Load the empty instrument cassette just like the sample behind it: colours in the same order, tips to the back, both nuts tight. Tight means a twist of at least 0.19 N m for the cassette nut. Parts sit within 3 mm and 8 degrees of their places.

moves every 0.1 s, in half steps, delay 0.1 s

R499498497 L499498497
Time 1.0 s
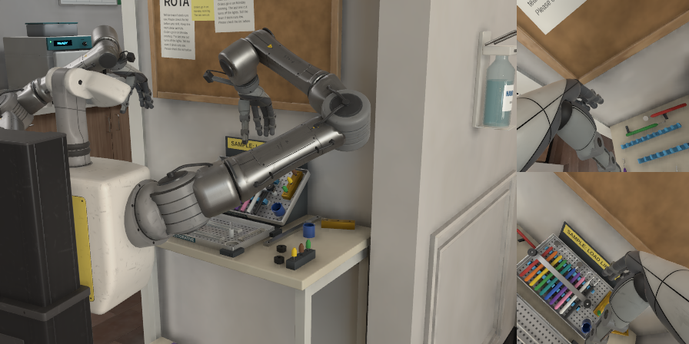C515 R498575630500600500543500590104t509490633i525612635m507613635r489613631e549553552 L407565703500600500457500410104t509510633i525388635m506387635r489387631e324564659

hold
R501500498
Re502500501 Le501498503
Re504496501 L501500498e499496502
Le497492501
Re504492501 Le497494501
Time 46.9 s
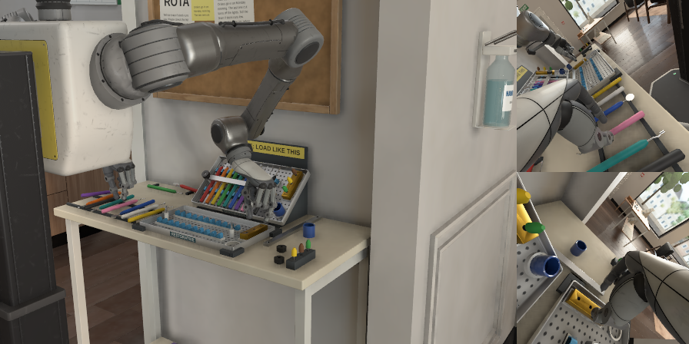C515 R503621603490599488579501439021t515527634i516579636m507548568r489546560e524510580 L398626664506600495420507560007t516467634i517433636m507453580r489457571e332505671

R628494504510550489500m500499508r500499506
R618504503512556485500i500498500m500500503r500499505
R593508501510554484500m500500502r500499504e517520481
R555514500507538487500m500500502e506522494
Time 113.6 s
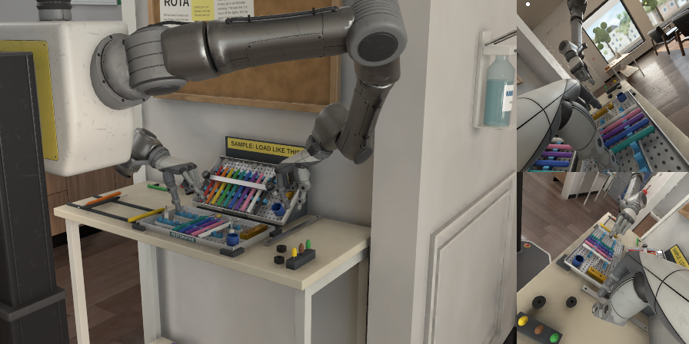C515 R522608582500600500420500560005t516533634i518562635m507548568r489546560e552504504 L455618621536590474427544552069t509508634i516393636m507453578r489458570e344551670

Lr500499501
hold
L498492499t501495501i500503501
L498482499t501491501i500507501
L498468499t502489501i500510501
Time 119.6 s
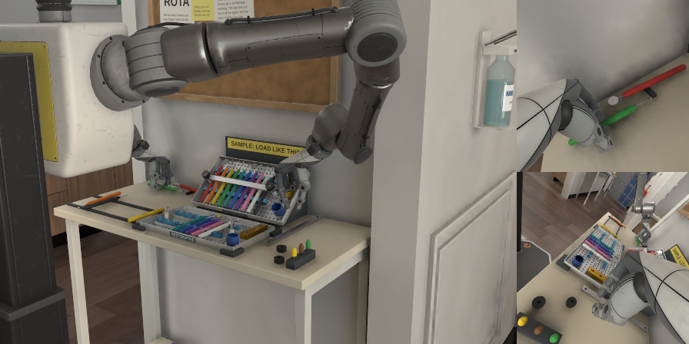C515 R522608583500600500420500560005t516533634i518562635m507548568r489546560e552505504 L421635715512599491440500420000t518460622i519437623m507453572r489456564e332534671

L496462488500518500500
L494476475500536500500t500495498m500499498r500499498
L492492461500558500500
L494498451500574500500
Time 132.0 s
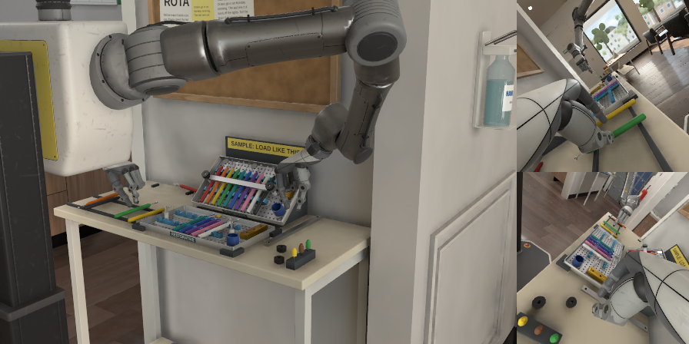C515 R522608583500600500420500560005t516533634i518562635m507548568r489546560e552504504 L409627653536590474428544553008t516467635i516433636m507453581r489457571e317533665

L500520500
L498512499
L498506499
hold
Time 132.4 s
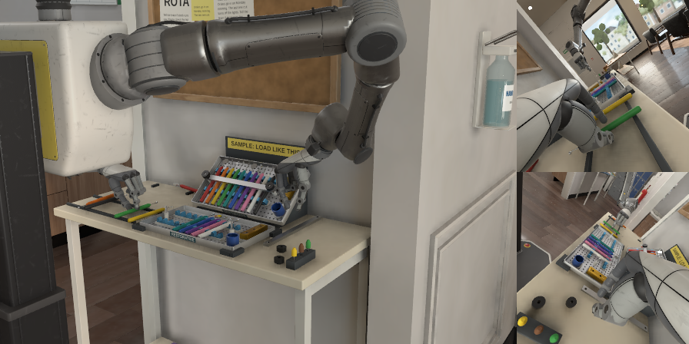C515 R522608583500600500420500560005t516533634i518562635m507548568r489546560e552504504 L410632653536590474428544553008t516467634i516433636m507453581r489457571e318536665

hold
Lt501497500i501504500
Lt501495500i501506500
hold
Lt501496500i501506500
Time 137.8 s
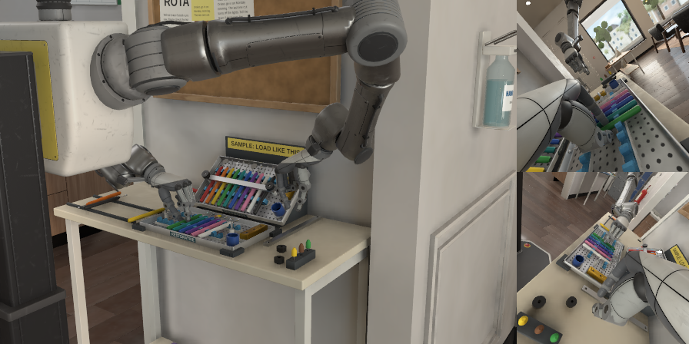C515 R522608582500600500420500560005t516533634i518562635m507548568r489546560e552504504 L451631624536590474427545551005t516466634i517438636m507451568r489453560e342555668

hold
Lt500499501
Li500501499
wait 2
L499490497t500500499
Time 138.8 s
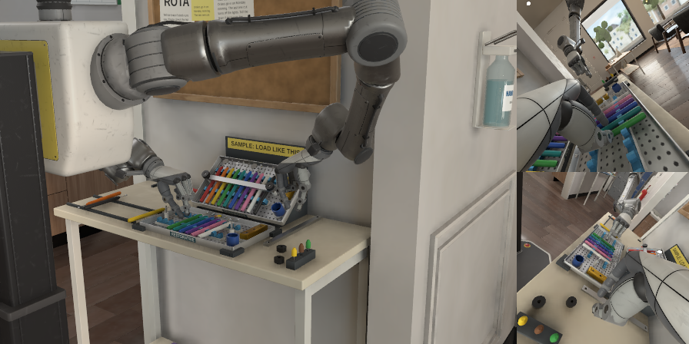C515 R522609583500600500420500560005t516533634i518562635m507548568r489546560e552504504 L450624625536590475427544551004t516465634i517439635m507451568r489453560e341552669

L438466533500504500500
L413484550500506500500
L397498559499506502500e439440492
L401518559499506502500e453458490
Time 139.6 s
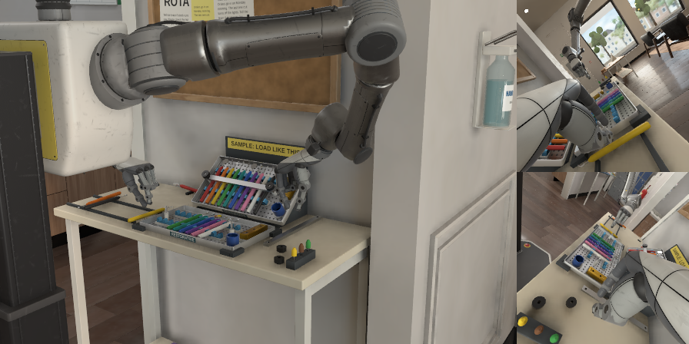C515 R522608583500600500420500560005t516533634i518562635m507548568r489546560e552504504 L422625642535590472430545556004t516465634i517439635m507451568r489453560e323536667

L496506501
hold
hold
L499506497i499494500m499502509r500503508
L498514499500502500500t500501500i499493500
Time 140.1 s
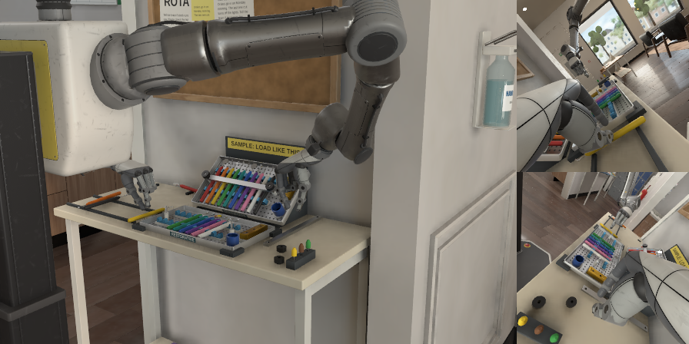C515 R522608582500600500420500560005t516533634i518562635m507548568r489546560e552504504 L421626642534590473430544556004t516465634i517439635m507451568r489453560e323536667

L498522499
L499524497r500501505
L499520497m500500502
L500512500m500500502
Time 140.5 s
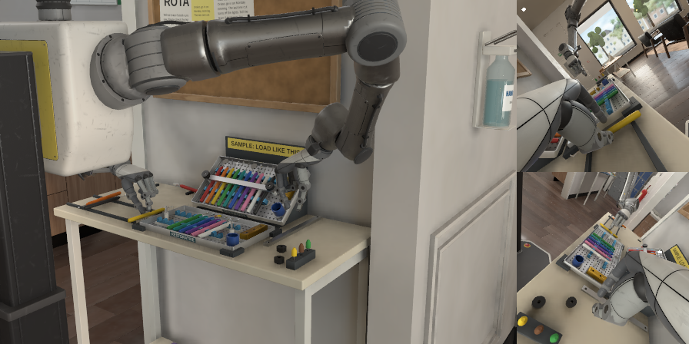C515 R522608583500600500420500560005t516533634i518562635m507548568r489546560e552504504 L421630642534590472430544556007t516466634i517432635m506453577r489456569e324539667

L501506498m500500502
L499502497m500500502
hold
Lt500501501
Lt500501501
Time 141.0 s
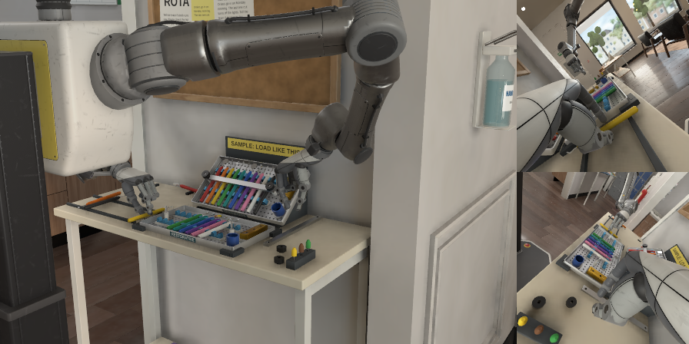C515 R522608583500600500420500560005t516533634i518562635m507548568r489546560e552504504 L421632642534590472430544556006t516465634i517432635m507453580r489457571e325540667

Lt500497501i500503501
Lt500496500
Lt501495500i501504500
Lt501495500i501506500
Li501506500
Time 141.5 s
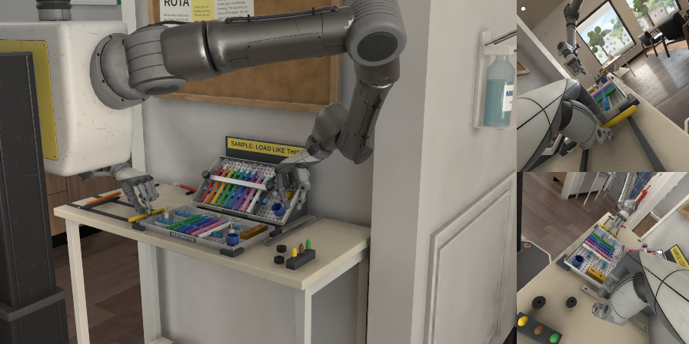C515 R522608583500600500420500560005t516533634i518562635m507548568r489546560e552504504 L421632642534590472430544556001t517461634i517435636m507453580r489457571e325540667

Lt500498499i500504499
Lt501494497i501506497m500500498r500499498
Lt501490496i502510496m500500496r500500497
Lt501489496r500500497
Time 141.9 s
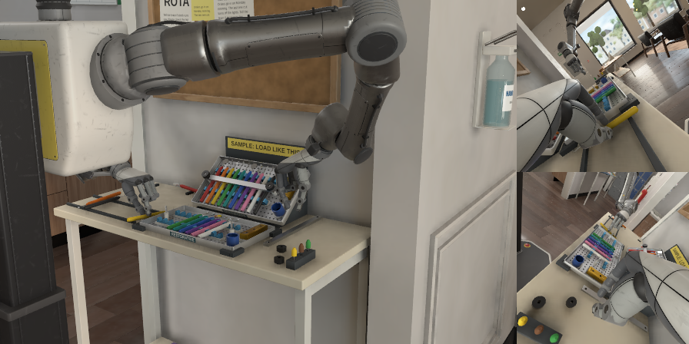C515 R522608583500600500420500560005t516533634i518562635m507548568r489546560e552504504 L421632642534590472430544556000t517459634i518439635m507453578r489456570e325540667

Lt501490497m500500497r500500497
L499488497t501490497m500500497r500500497
L501476498t501490497i501510496m500500497r500500497
L503450497t501490497m500500497r500500497
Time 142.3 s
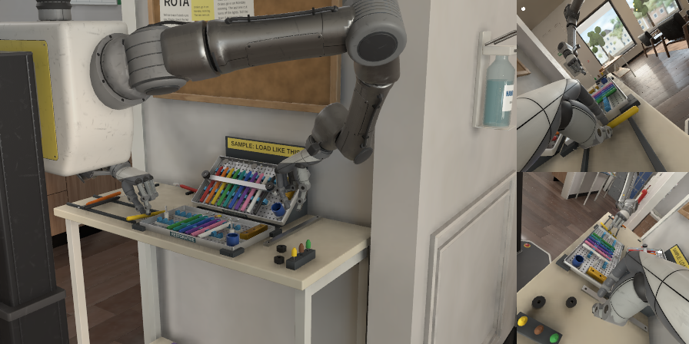C515 R522608583500600500420500560005t516533634i518562635m507548568r489546560e552504504 L421630642534590472430544556000t517458634i518439635m507453574r489457566e324539667

L509430493t501490497m500500497r500499497
L531430479500498500500t500493498m500500497r500499497
L556446462500496500500t500494498m500500497
L580474447500494500500t499504502i498495502m500500509r500501509
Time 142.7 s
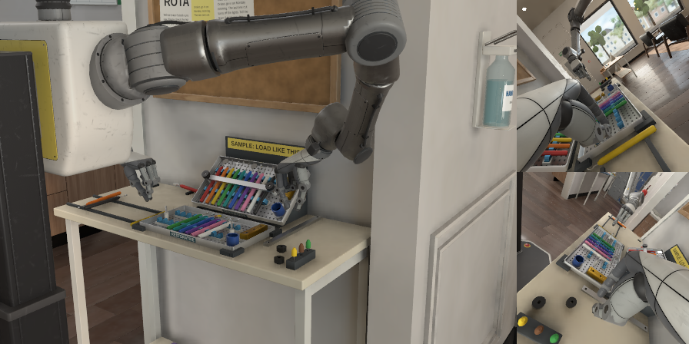C515 R522608582500600500420500560005t516533634i518562635m507548568r489546560e552504504 L425618639534590473429543556000t518455633i518443634m507453571r489456562e323533668

L591500441501492498500t500500501i499499502
L582530446501494498500t500499501
L561548458501496498500t500497500i500504500
L535548474501496498500
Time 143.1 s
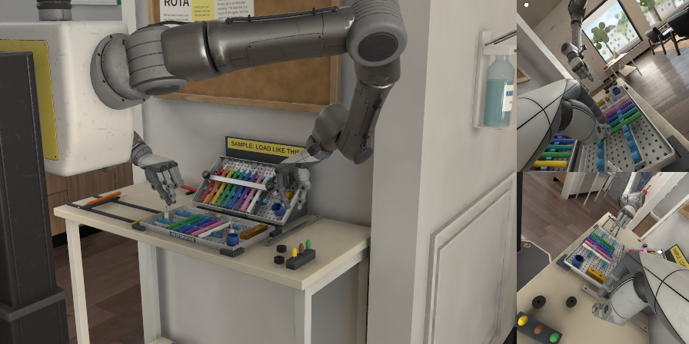C515 R522609583500600500420500560005t516533634i518562635m507548568r489546560e552504504 L443620629535590474427543553000t517456634i517441636m507453580r489457572e334541671

L510528489t500494498i501507498m500500499r500500498
L499510497t501489496i502512496m500500496r500500497
Lt501495498i501505498r500500497
L498500499500500500500t500496499m500500497r500500497
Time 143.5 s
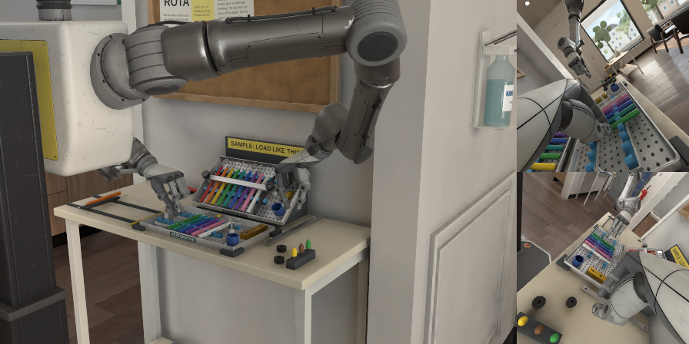C515 R522608582500600500420500560005t516533634i518562635m507548568r489546560e552504504 L446626626536590475427544552000t518454634i518443636m507453577r489457569e337549669

Lm500500497r500500497
Lt501496499i501504499m500500497r500499497
L498494499
L499486497
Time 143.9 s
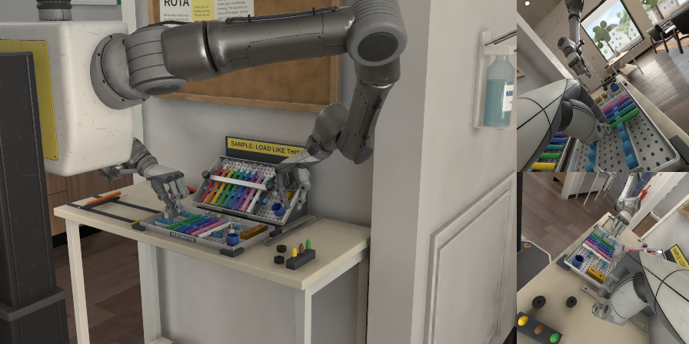C515 R522609582500600500420500560005t516533634i518562635m507548568r489546560e552504504 L446626626536590475427544552000t518455634i518442636m507453574r489456566e338549669

L492482497502498501500t501497499
L480488497503494503500
L458494498506486508500
L427496496507474515500
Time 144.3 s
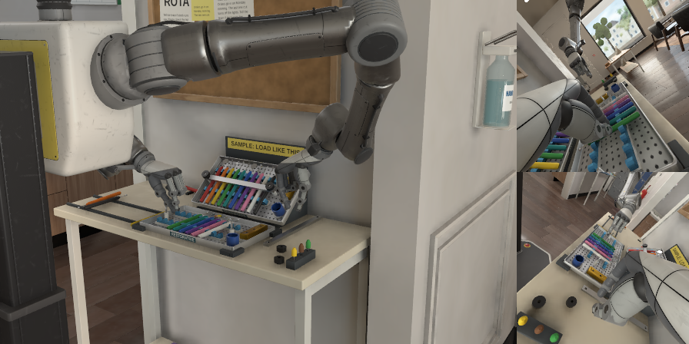C515 R522609582500600500420500560005t516533634i518562635m507548568r489546560e552504504 L443623626535591477424542550000t518455634i518442636m507453573r489456565e335546670

L402496495511464523500
L386498494512458527500i500504499
L379498494511456529500
L379498496508454530500
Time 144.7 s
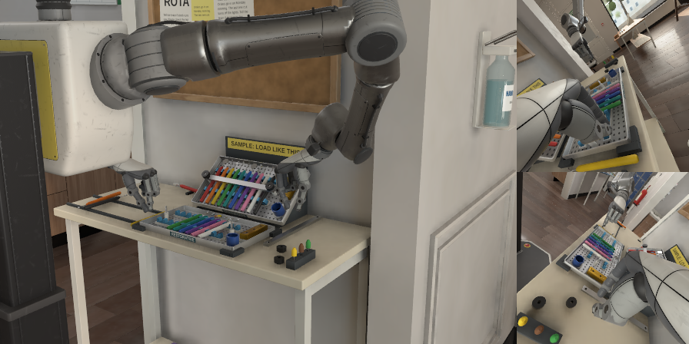C515 R522608582500600500420500560005t516533634i518562635m507548568r489546560e552504504 L422623627523597492408524530000t518455634i518442636m507453573r489456565e317542663

L387498496507458530500t501497498
L399500497503462527500
L424504499503472522500
L454512499502482513500
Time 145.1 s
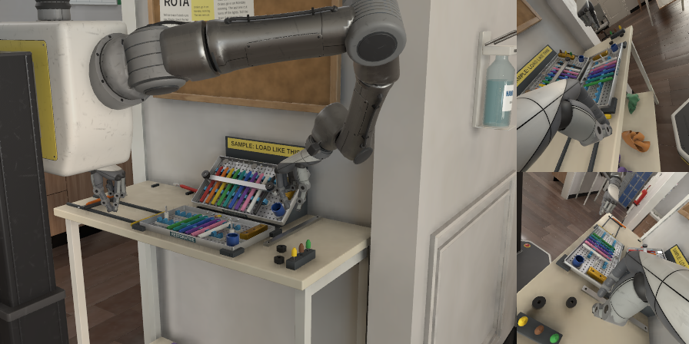C515 R522608582500600500420500560005t516533634i518562635m507548568r489546560e552504504 L400623626505600500400505503000t518456634i518443636m507453573r489456565e299535652

L477514498500492506500
hold
hold
Li501503499
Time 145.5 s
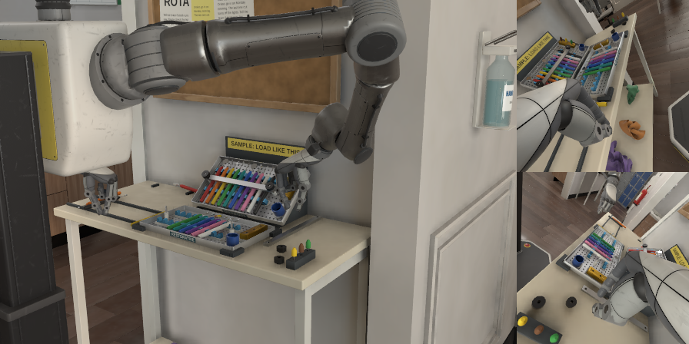C515 R522608583500600500420500560005t516533634i518562635m507548568r489546560e552504504 L395625627500600500400500497000t518456634i518443636m507453573r489456565e296534650

hold
Lt500499500i500497501m500500501
Lt503486496i498475503m500503514r500501505
Lt507463485i500437495m498480550r499500530
Lt510453477i505416475m497425559r496464561
Lt510455471i507432468m496389526r492405547
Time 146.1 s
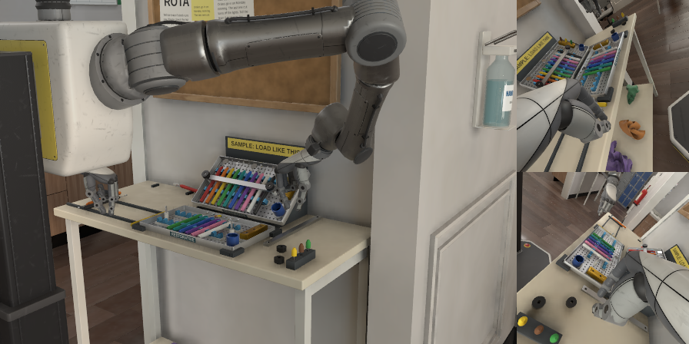C515 R522608583500600500420500560005t516533634i518562635m507548568r489546560e552504504 L395625627500600500400500497000t520441630i516415639m506455593r489458575e296534650

Li509463472m500407489r493389505
Lt503489490i507487488m501456478
Lt501497498i505499499m502488490r500483489
Lt500501501i503506506m501515510r500506505
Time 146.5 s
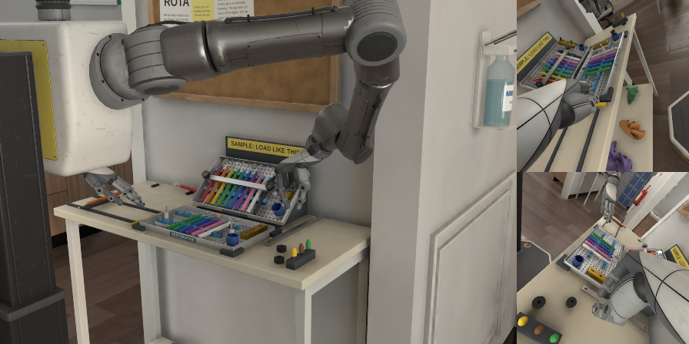C515 R522608583500600500420500560005t516533634i518562635m507548568r489546560e552504504 L395625627500600500400500497037t530398602i526347608m504342617r481349611e296534650

Lt499506501i503519516m501577518r503549522
Lt498513500i503523517m501612481r506596498
Lt498513499i502525515m501589441r507598450
Lt498510499m501539442r505557434
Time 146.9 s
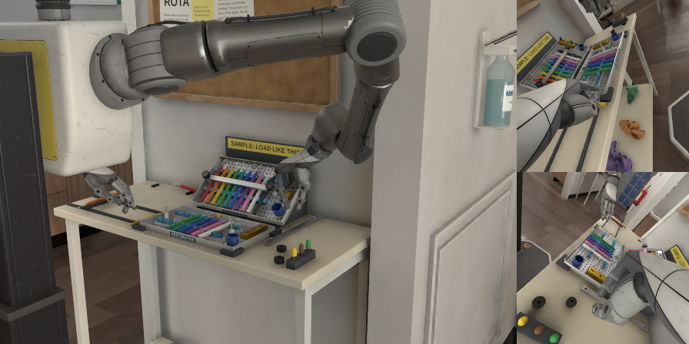C515 R522608583500600500420500560005t516533634i518562635m507548568r489546560e552504504 L395625627500600500400500497000t529403603i531364622m505419632r485402630e296534650

Lt499506499i500510505
Lt500503498m500500494
Lt499503501i500502501m500500497r500500496
L499502497
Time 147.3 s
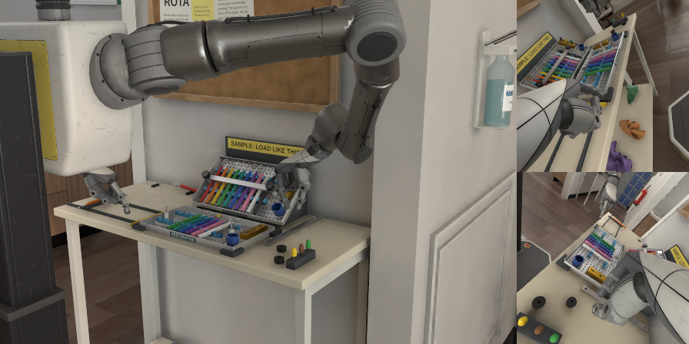C515 R522608583500600500420500560005t516533634i518562635m507548568r489546560e552504504 L395625627500600500400500497000t528413600i531381631m506457576r490459565e296534650

L499510497m500500497
L501524498
L501540498e514534503
L501544498m500500497
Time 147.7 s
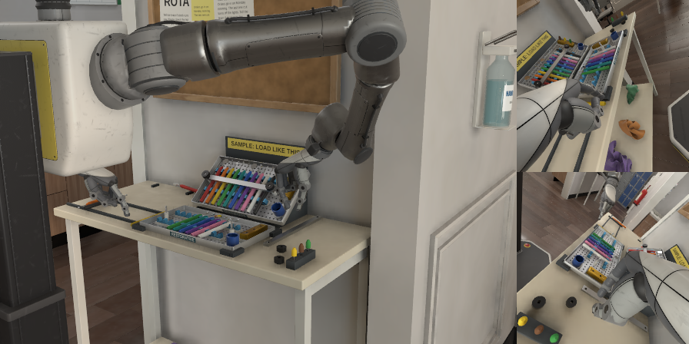C515 R522608582500600500420500560005t516533634i518562635m507548568r489546560e552504504 L395627627500600500400500497000t527414601i531382631m505457575r490460563e297536650

L501534498
L501520503
L507508509m501500497
L513500517
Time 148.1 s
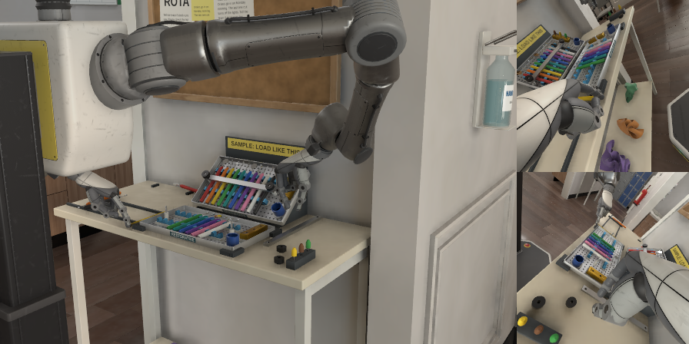C515 R522608583500600500420500560005t516533634i518562635m507548568r489546560e552504504 L396635627500600500400500497000t527414602i531382631m505457573r490460563e298541650

L519498526
L520498528
L522498529m500500497
L522498529
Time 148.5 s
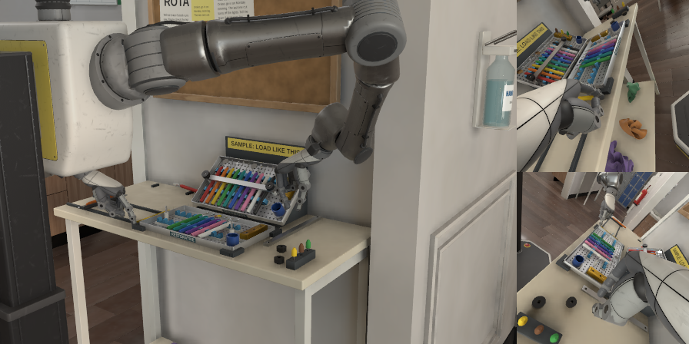C515 R522608583500600500420500560005t516533634i518562635m507548568r489546560e552504504 L399635632500600500400500497000t527414602i531382631m506457572r490460563e301541653

L520500526
L522498522
L526498517
L528498516
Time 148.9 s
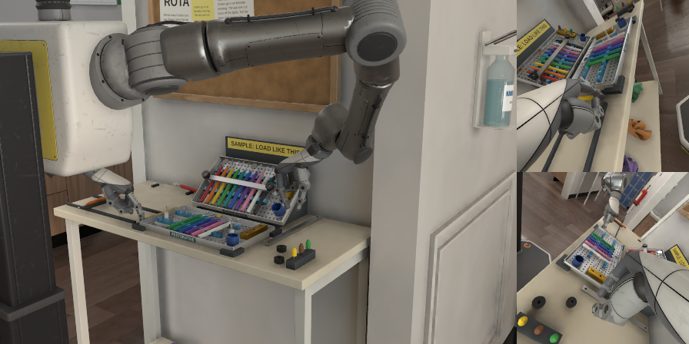C515 R522608583500600500420500560005t516533634i518562635m507548568r489546560e552504504 L404635637500600500400500497000t527414602i531382631m506456571r490460563e305541656

L526500516
L523500519
L521498524
L522498529
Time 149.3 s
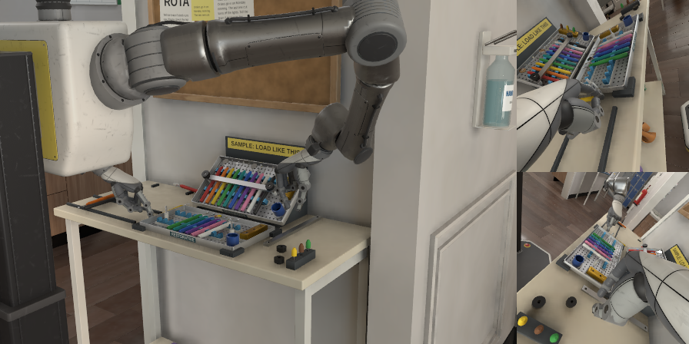C515 R522608583500600500420500560005t516533634i518562635m507548568r489546560e552504504 L410635641500600500400500497000t527414602i532382631m506456571r490460563e310542659

L522498529
L522498529i499500500e528492518
L522498529e529490519
L521498531
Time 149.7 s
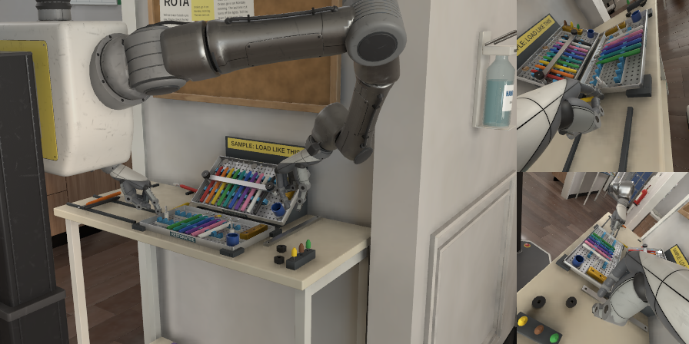C515 R522608583500600500420500560005t516533634i518562635m507548568r489546560e552504504 L415635648500600500400500497000t527414602i531382631m506456571r490460563e316540663

L522498529
L519498526
L516498520
L508492513
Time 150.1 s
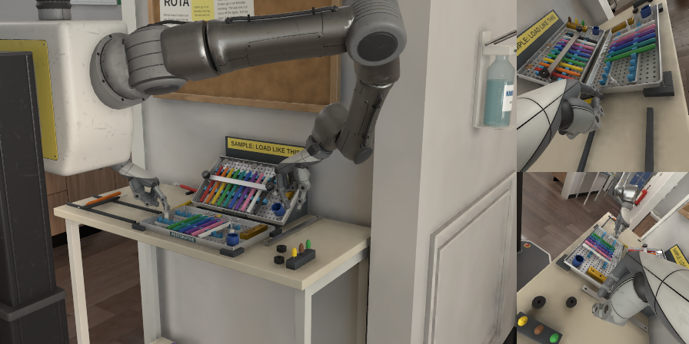C515 R522609583500600500420500560005t516533634i518562635m507548568r489546560e552504504 L419635653500600500400500498000t527414602i531382631m506456571r490460563e320539665

L502480505
L496468501
L490456499
L488452498
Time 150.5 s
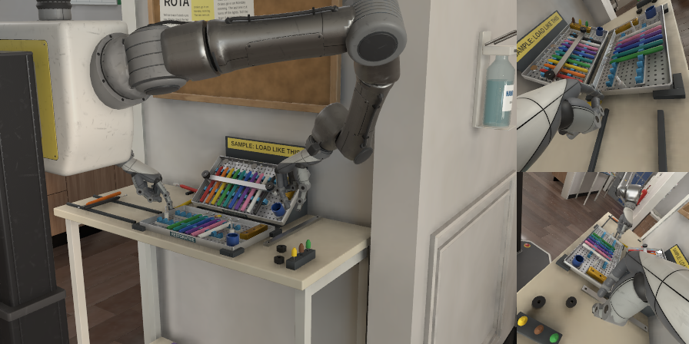C515 R522608583500600500420500560005t516533634i518562635m507548568r489546560e552504504 L420632655500600500400500497000t527414602i531382631m506456571r490460563e320536666

L487456500
L490468499
L494484498
L498494499
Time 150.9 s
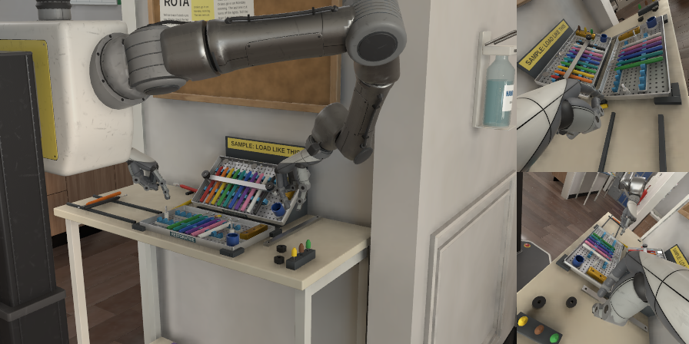C515 R522608582500600500420500560005t516533634i518562635m507548568r489546560e552504504 L418623655500600500400500497000t527414602i531382631m506456571r490460563e317529666

hold
hold
L509498512
L522500527
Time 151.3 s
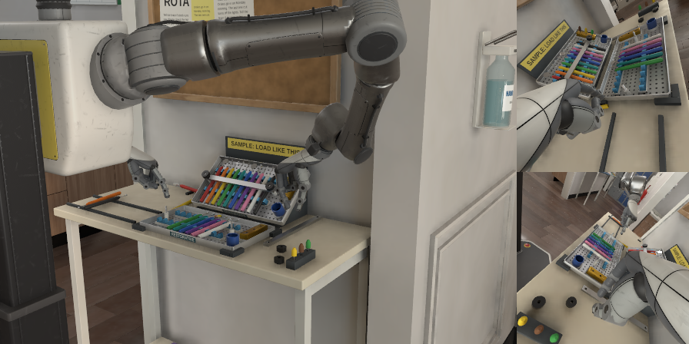C515 R522608583500600500420500560005t516533634i518562635m507548568r489546560e552504504 L418623656500600500400500497000t527414602i531382631m506456571r490460563e317528666

L542516555
L559530574
L553532565
L534524542
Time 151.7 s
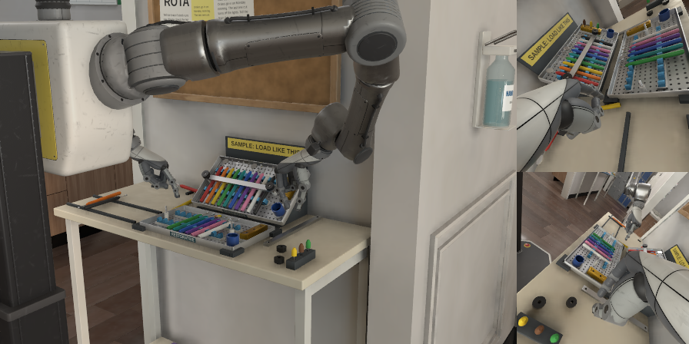C515 R522608582500600500420500560005t516533634i518562635m507548568r489546560e552504504 L426626666500600500400500497000t527414602i531382631m506456571r490460563e327529670

L513512517
hold
hold
L498498499
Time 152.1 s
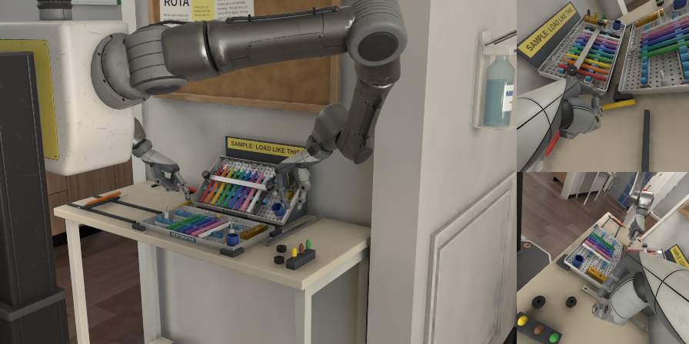C515 R522608582500600500420500560005t516533634i518562635m507548568r489546560e552504504 L431629672500600500400500497000t527414602i531382631m506456571r490460563e332531672

L500500500
L500506500
L499512497
L497520497
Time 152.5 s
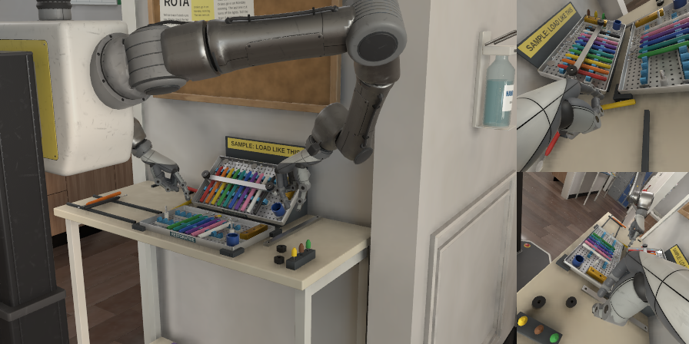C515 R522609583500600500420500560005t516533634i518562635m507548568r489546560e552504504 L431630672500600500400500497000t527414602i531382631m506456571r490460563e332531672

L496526499
L496522501
L493512502
L483502507
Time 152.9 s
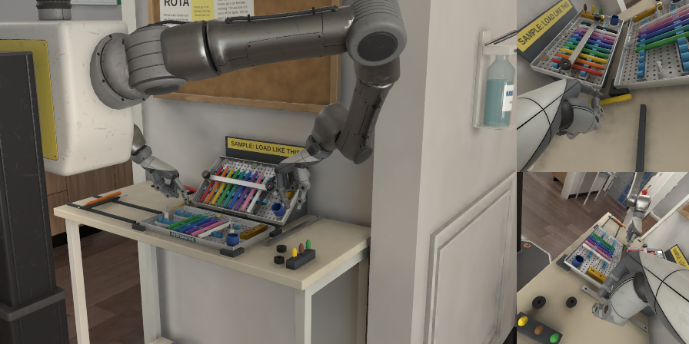C515 R522608582500600500420500560005t516533634i518562635m507548568r489546560e552504504 L430635672500600500400500497000t527414602i531382631m506456571r490460563e332535671

L473500512
L466498513i501500500
L468498514
L476494508
